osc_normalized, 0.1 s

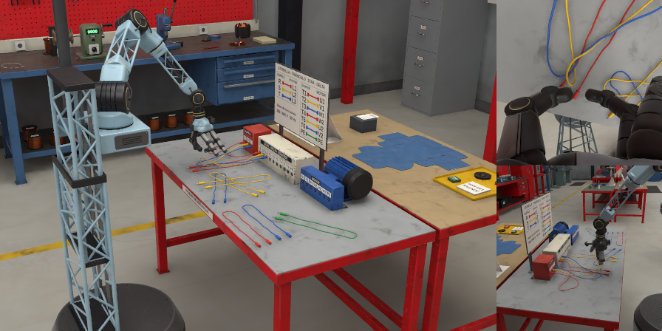R 594 294 92, 5 -10 -99, 32 -94 11, 20, tips 0 -23 158, 30 123 158, 0 20 160, -30 124 157. Camera -655 -2411 1222, 45 81 -38, 87 -49 0

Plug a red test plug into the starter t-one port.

[-0.064, 0.033, -0.020, 0.008, -0.003, -0.222, 0.75, 0.000, 0.000, 0.000, 0.000, 0.000, 0.000, 0.000, 0.000, 0.000, 0.000, 0.000, 0.000]
